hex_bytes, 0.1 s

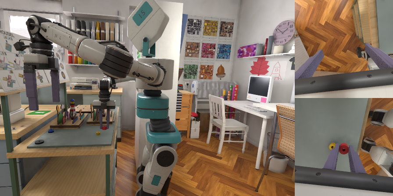R -254 356 960, -1 100 0, 99 1 13, 28. L -360 128 572, 0 100 0, -4 0 100, 128. Base. Camera 416, 1 17 99, 100 -4 0

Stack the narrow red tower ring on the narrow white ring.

9117BE7B17F07FD820FF7800800800800800800000800800800
